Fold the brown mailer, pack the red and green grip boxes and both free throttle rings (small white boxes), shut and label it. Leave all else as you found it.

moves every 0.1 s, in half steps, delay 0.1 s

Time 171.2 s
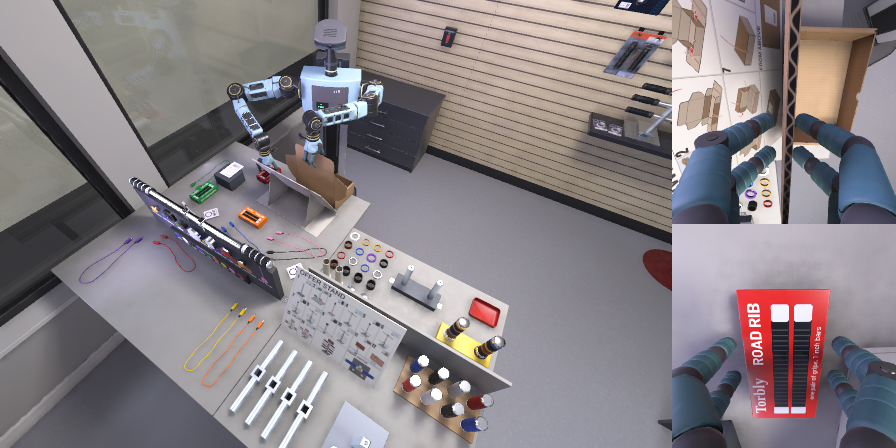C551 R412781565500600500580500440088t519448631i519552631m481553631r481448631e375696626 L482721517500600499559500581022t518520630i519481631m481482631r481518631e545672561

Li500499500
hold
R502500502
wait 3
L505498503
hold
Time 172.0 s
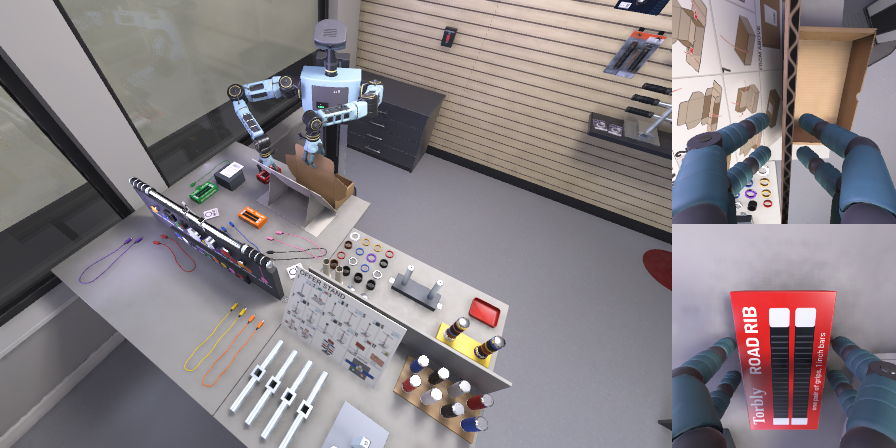C551 R412783565500600500580500440088t519448631i519552631m481553631r481448631e376697625 L482721517500600499559500581026t518521630i519479631m481479631r481521631e545672561

hold
hold
hold
Rt500513500i500488500m500488500r500512500 L530496482
R502498500 L559494462e524496495
Rt500512500i500488500m500488500r500512500 L591490438e534498493
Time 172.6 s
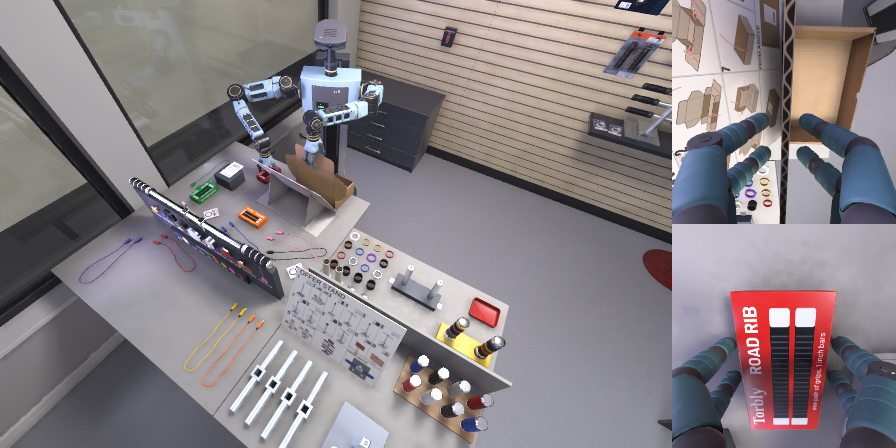C551 R412783565500600500580500440084t519450631i519551631m481551631r481450631e376697625 L483721516500600499559500581026t518521630i519479631m481479631r481521631e546672561

Rt500512500i500488500m500488500r500512500 L610488425e537502491
Rt500501500i500499500m500499500r500503500 L619488419e530504492
Rt500504500i500493500m500493500r500506500 L622488418500502500500e521506496
Rt500508499i500485499m500486499r500512499 L625490422500510500500
Rt500512499i500480498m500481498r500517498 L623494432500524500500
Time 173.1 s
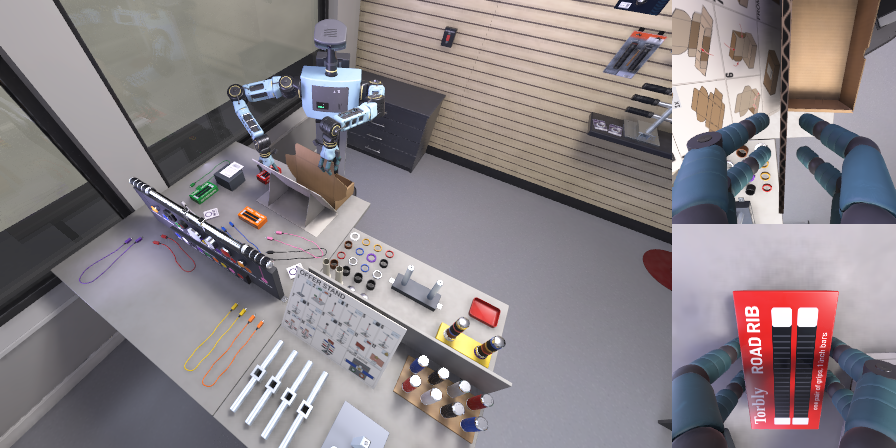C551 R412783565500600500580500440067t519460631i519543631m481542631r481459631e376697625 L504719501500600500559500581026t518521630i519479631m481479631r481521631e554672560

Rr500517498 L610502452500544498500
R502494502i500482498 L594508473498560498500
R502472502 L578512490498572500500
R502444502 L567514500498576500500
R502408500 L562516505500578500500
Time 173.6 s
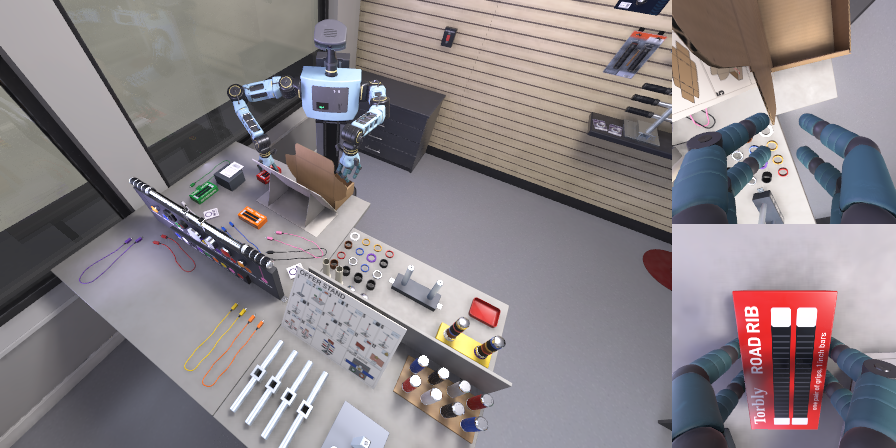C551 R412782565500600500580500440064t519461631i519541631m481540631r481460631e375697625 L524720491500600500580500560026t518521630i519479631m481479631r481521631e561674559

R508384502 L560516509500578500500e551504503
R527376506 L558518508500578500500e548502504
R555382510500502502500 L558516508500578500500
R591412515 L558518508500578500500
R619446519500502500500e509512437 L558518506500578500500
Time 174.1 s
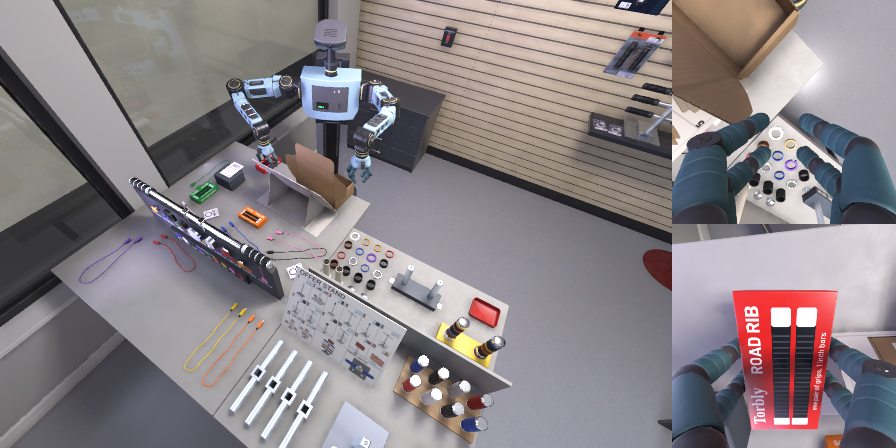C551 R415762565500600500580500439064t519461631i519541631m481540631r481460631e375692629 L536723492500600500600500510026t518521630i519479631m481479631r481521631e573674560

R637472521500502500500 L558518506500578500500
R643484518500502500500 L558516506500578500500
R644490504 L558516506500576500500
R640492485500502498500 L554516507500572500500
R634496457500502498500 L538512506500552500500
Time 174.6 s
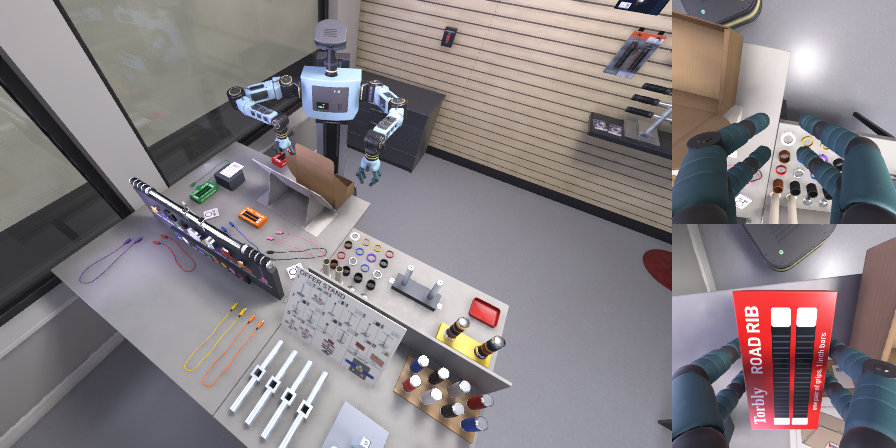C551 R441755568499600500579501438064t519461631i519541631m481540631r481460631e379696612 L547727493500600500590500457026t518521630i519479631m481479631r481521631e582677562

R626496435
R621498420
R618498415
R619498413e615508404
R617498412e616500416
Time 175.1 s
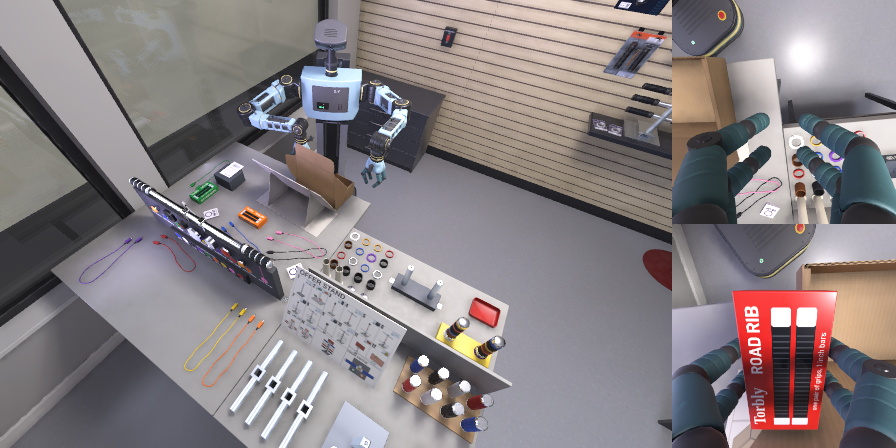C551 R466754555499600501578501438064t519461631i519541631m481540631r481460631e397703586 L552728493500600500578500438026t518521630i519479631m481479631r481521631e585678563

R617496412
R615498412
R615496412
R612498414
R603498422
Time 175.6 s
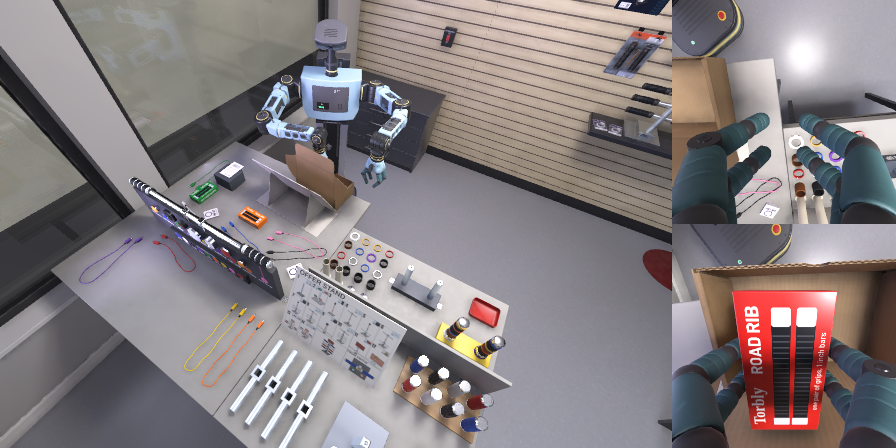C551 R490754537499600501578501437064t519461631i519541631m481540631r481460631e422703571 L552728493500600500578500438026t518521630i519479631m481479631r481521631e585678563

R586498432
R557496455
hold
hold
R498498498
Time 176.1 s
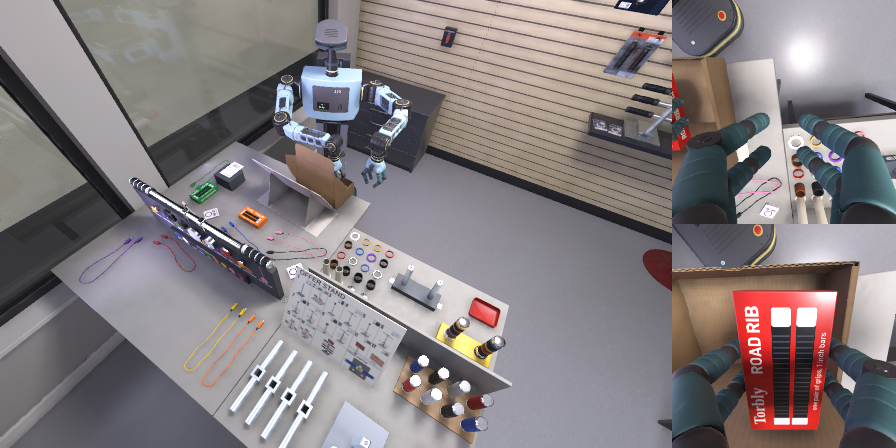C551 R506754525499600501578501438064t519461631i519541631m481540631r481460631e442701567 L552728493500600500578500438026t518521630i519479631m481479631r481521631e585678563

hold
hold
hold
hold
R496498501 L497498503
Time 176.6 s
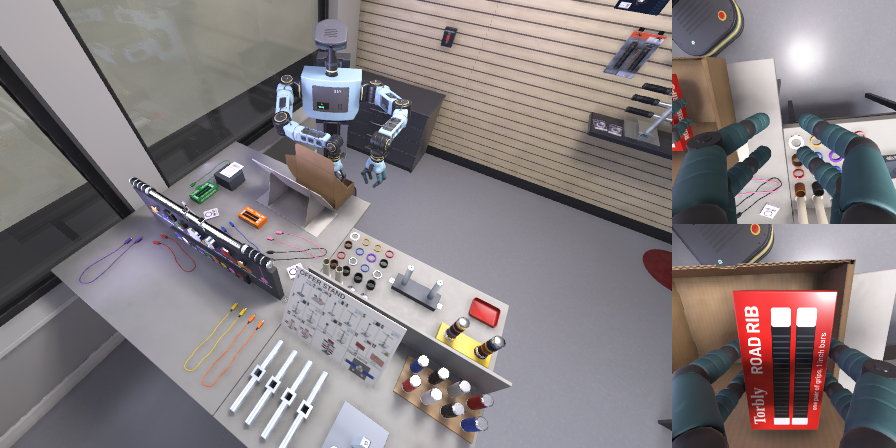C551 R506754524500600500578500438064t519461631i519541631m481540631r481460631e442701567 L552728493500600500578500438026t518521630i519479631m481479631r481521631e585678563

L495496503
hold
hold
hold
R495526503
R493558503500498500500
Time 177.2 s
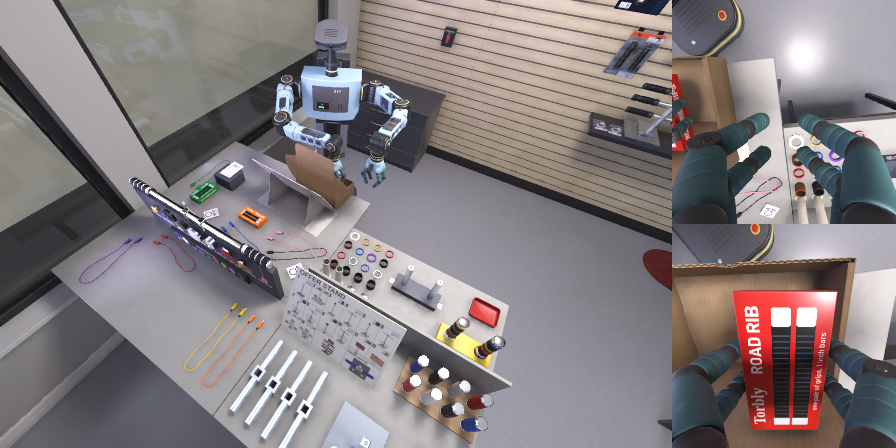C551 R506755524500600500578500438064t519461631i519541631m481540631r481460631e442701567 L552728493500600500578500438026t518521630i519479631m481479631r481521631e585678562

R491592502500496500500
R489606502
R491604504500496500500e510540512
R493590503e510532512
R495570503
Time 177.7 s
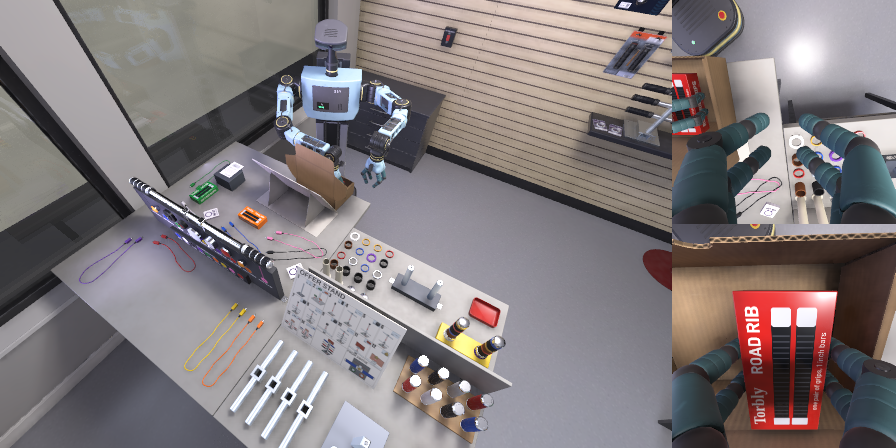C551 R504771524499600500579501439064t519461631i519541631m481540631r481460631e443709569 L552728493500600500578500438026t518521630i519479631m481479631r481521631e585678562

R497552503
R497532503
hold
hold
hold
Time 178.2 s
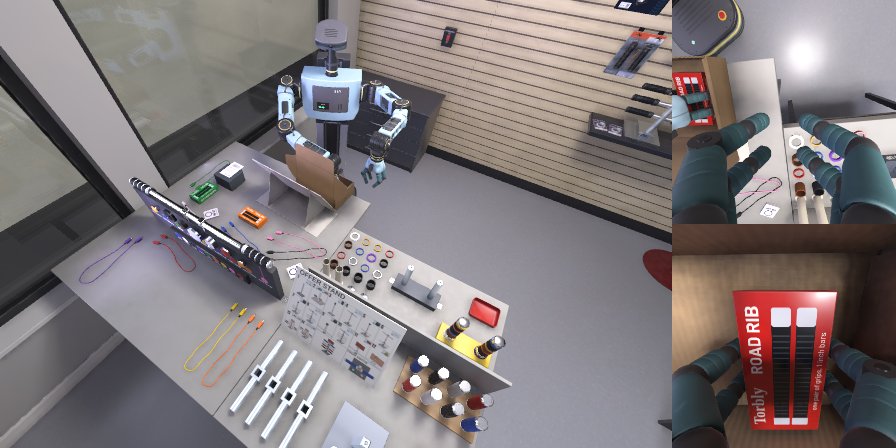C551 R504782524499600500580501440064t519461631i519541631m481540631r481460631e445712570 L552728493500600500578500438026t518521630i519479631m481479631r481521631e585678562

hold
R500498502500500498500t500506500i500491500m500491500r500508500 L500500508e498492500
R500498502498498498500t500501500i500501500m500501500r500501500 L504500511e504496501
Rt500498500i500502500m500502500r500498500 L509500516e513498505
R497494503t500496500i500504500m500504500r500496500 L510500519e517498508
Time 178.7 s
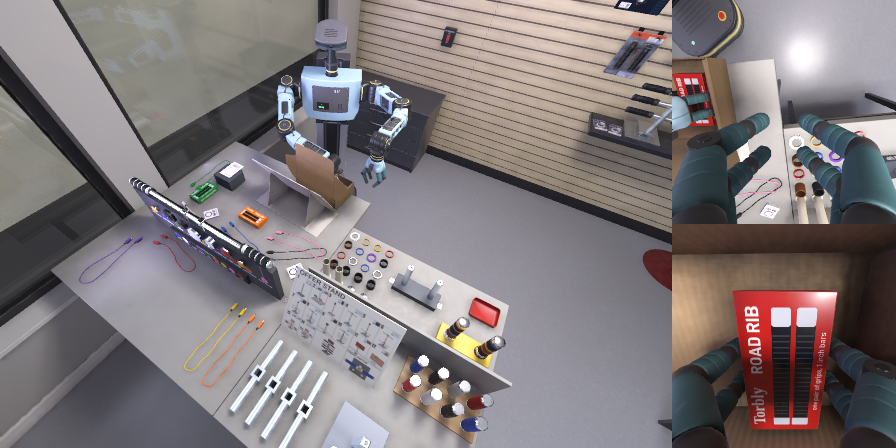C551 R504782524500600500580500440066t519460631i519542631m481542631r481459631e444713570 L552728494500600500578500438026t518521630i519479631m481479631r481521631e586677563

R497476503t500489500i500509500m500509500r500489500 L513502523e521502507
R497452503t500488500i500512500m500512500r500488500 L515502526e526502512
R501418506i500508500m500508500r500491500 L517502528
R500390508t500497500i500503500r500496500 L518502528
R492374517 L518500530
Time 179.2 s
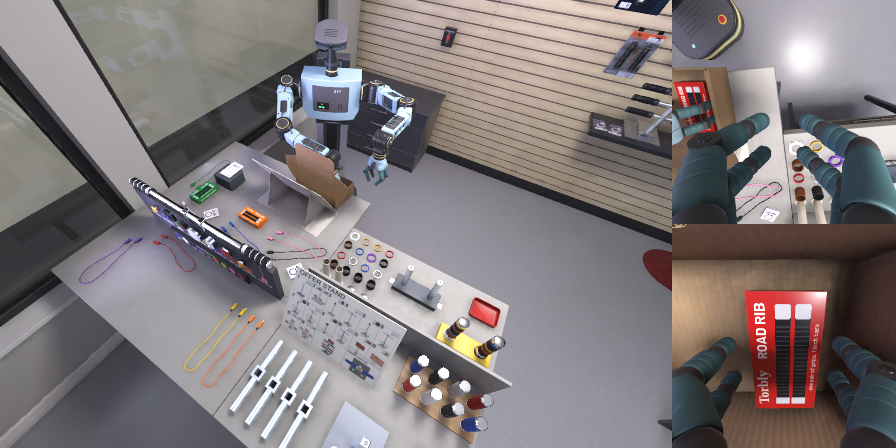C551 R504774525501600499580499440090t519447631i519553631m481553631r481448631e442710569 L555729498500600500578500438026t518521630i519479631m481479631r481521631e591677565

R478376528 L520500531
R445406548e424466500 L518500530
R414442568e393480514 L518502528
R391474581 L518502528
R381490587 L518502528
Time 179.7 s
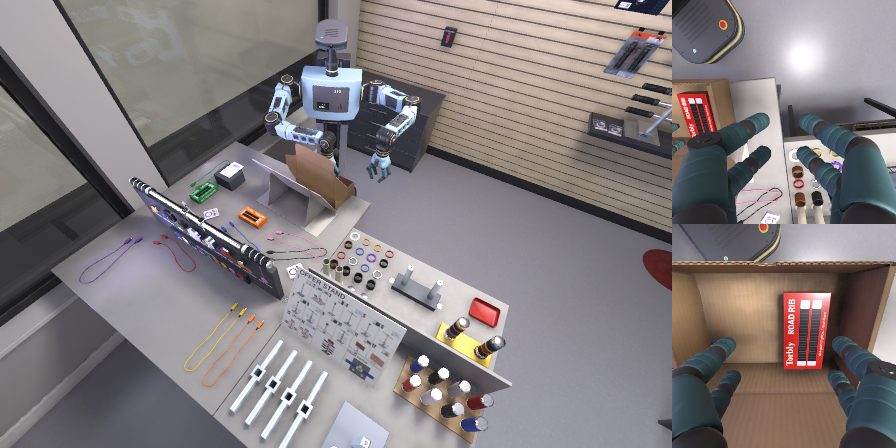C551 R496755532501600499580499440089t519447631i519553631m481553631r481447631e430703569 L560730503500600500578500438026t518521630i519479631m481479631r481521631e598677569

R377496588 L518502530
R377500588 L520502531
R377500588 L520502531
R377500588 L520502529
R377500588 L518502528
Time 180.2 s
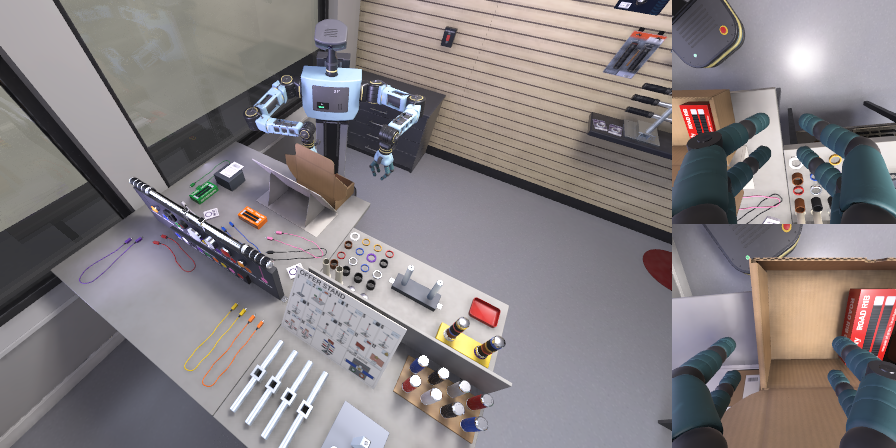C551 R472754549501600498580498440089t519447631i519553631m481553631r481447631e404703580 L564730509500600500578500438026t518521630i519479631m481479631r481521631e604678574

R377502586 L520502529
R371502577 L520502529
R366500563 L520502529
R361500540 L520502529
R355500518 L520502529
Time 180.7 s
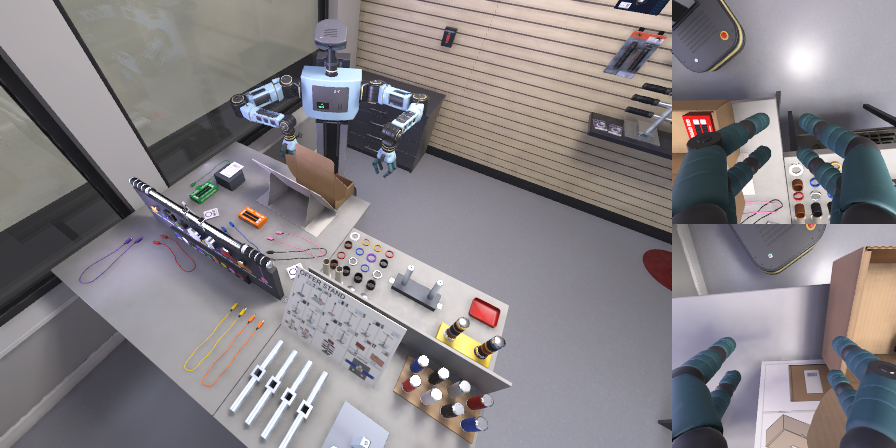C551 R446754564501600499580498440089t519447631i519553631m481553631r481447631e383699603 L568731514500600500578500438026t518521630i519479631m481479631r481521631e609679578

R352500501 L520502529
R353498491 L520502529
R353498487 L520502529e518496522
R353498481 L520502529
R355500469 L522502529
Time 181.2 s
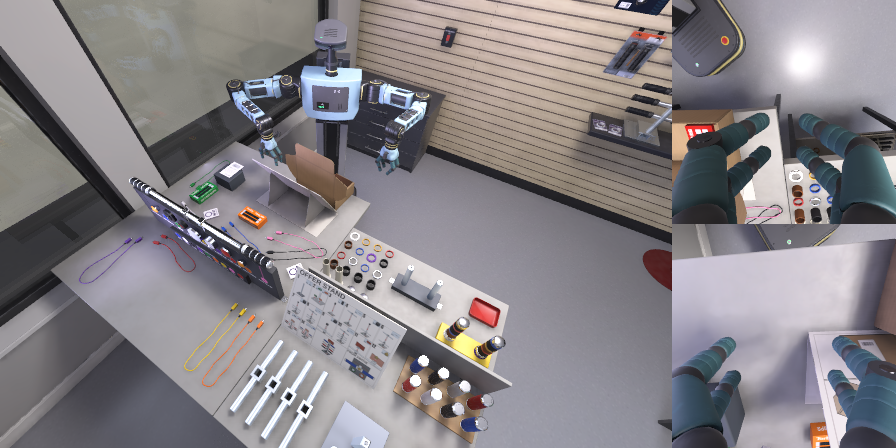C551 R417754563501600500580499440089t519447631i519553631m481553631r481447631e375692626 L572732520500600500578500438026t518521630i519479631m481479631r481521631e614680583

R360502456 L522504529
R367506441500498502500 L522504529
R374510430 L520504529
R380510421500496502500 L519502527
R381510415500496502500e511518429 L517502524
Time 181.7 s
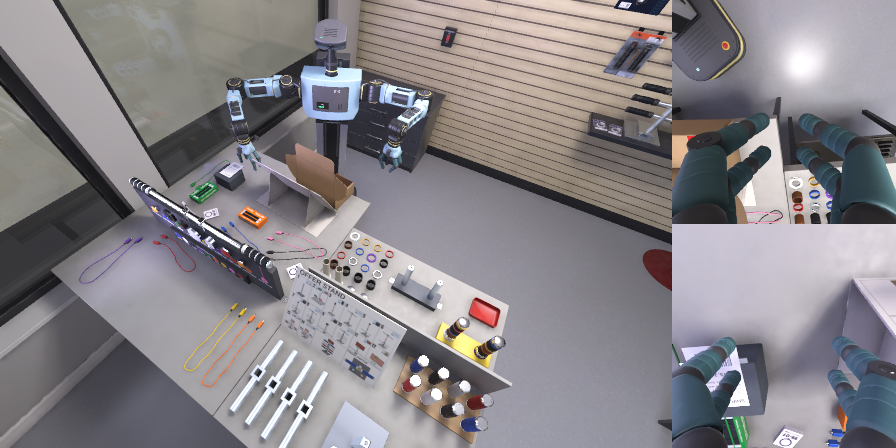C551 R390755553502600500581499441089t519447631i519553631m481553631r481447631e375691629 L576732525500600500578500438026t518521630i519479631m481479631r481521631e618681589

R383510414 L516502522
R386510412499496504500 L514502519
R396510421 L513502515
R412508432497496503500 L510500512
R442506457
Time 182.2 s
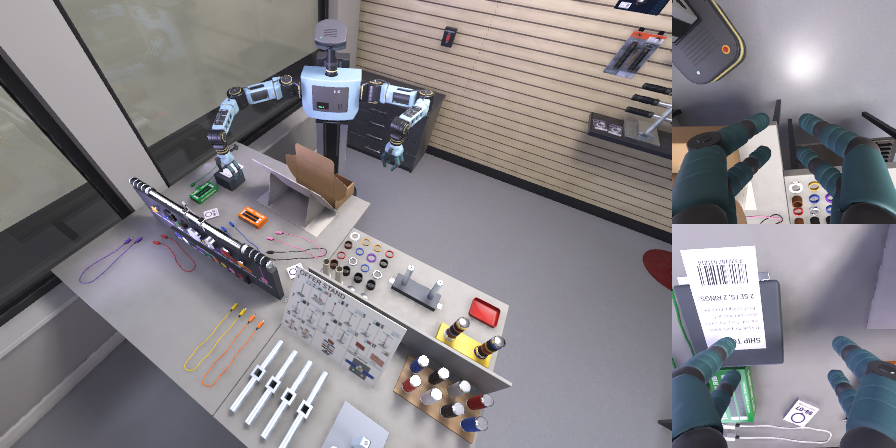C551 R367757536502600501582499443089t519447631i519553631m481553631r481447631e378695613 L579733529500600500578500438026t518521630i519479631m481479631r481521631e621682593

hold
R491500492
hold
hold
hold
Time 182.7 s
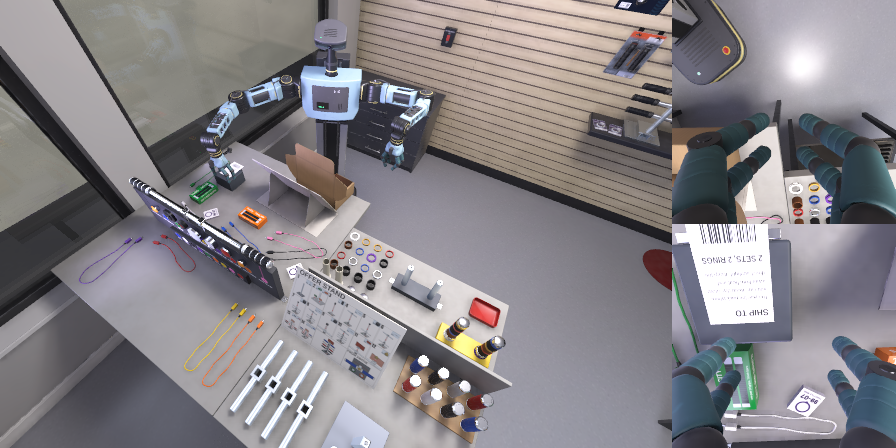C551 R361758532501600500583499444089t519447631i519553631m481553631r481447631e381696606 L579733529500600500578500438026t518521630i519479631m481479631r481521631e621682594

hold
hold
R503498503 L502500502
hold
hold
L502500500
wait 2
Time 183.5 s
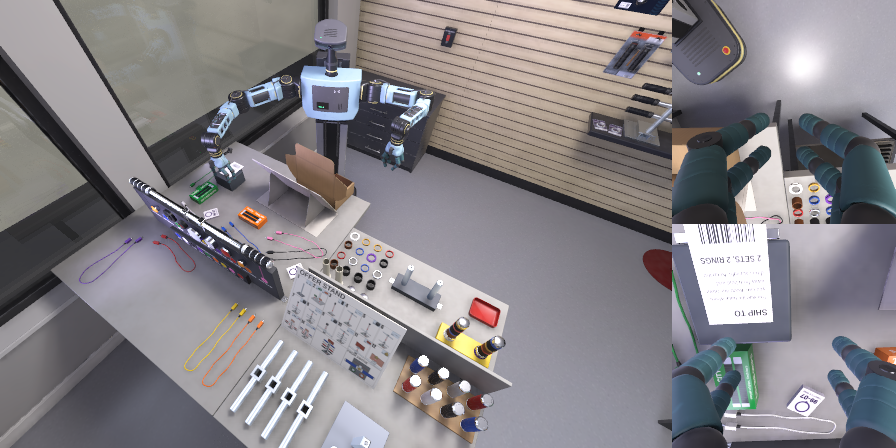C551 R362758532501600500583499444089t519447631i519553631m481553631r481447631e381696606 L579733529500600500578500438026t518521630i519479631m481479631r481521631e621682594

hold
B500496500
B501486502
B502471505
B503458507
B504449507
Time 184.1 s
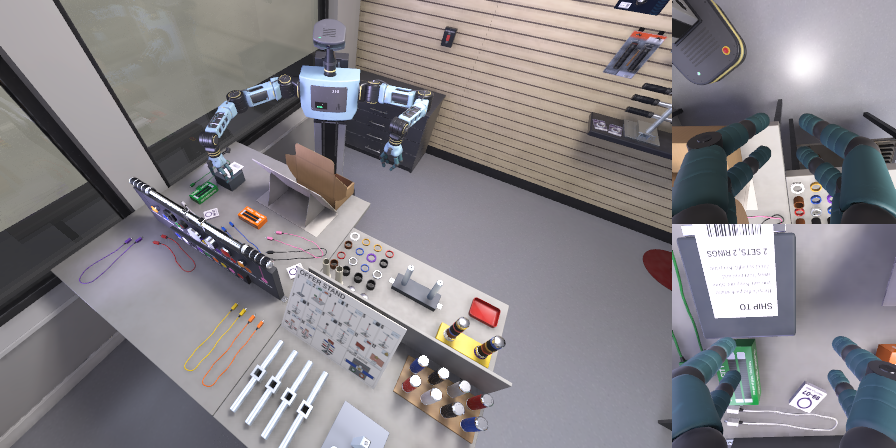C551 R358757531500600500583500445089t519447631i519553631m481553631r481447631e376696605 L576734530499600500579501438026t518521630i519479631m481479631r481521631e616682594

B504447507
B503450507
B503459507
B502471505
B501486502
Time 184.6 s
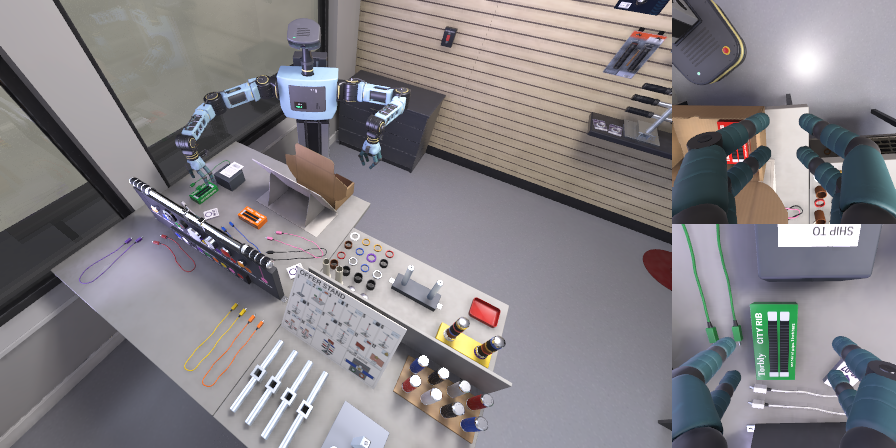C551 R332758527501600500585499447089t519447631i519553631m481553631r481447631e350696601 L550733532500600500580500440026t518521630i519479631m481479631r481521631e591682597

hold
hold
hold
hold
hold
